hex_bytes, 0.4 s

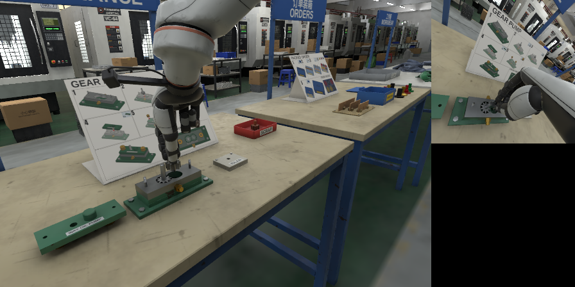R -110 231 536, -2 100 8, -31 -8 95, 0, tips 22 55 176, 34 74 178, 9 77 178, -15 61 80, -31 59 72. Camera 336, -1 36 93, 100 4 0

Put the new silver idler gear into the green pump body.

8017F782C800800800FFF80080080080480F809800800800800800800800800800
